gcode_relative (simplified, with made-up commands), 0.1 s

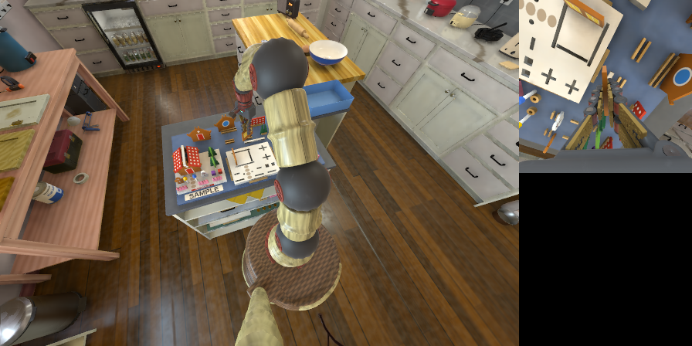R 597 -214 127, 1 -1 -100, 98 18 1, 6. Base. Camera 31 148 832, 39 -31 -87, -62 -79 0

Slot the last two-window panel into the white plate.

G91 G1 X-6.7 Y4.0 Z1.6 A-0.4 B0.2 C4.0 S0.0
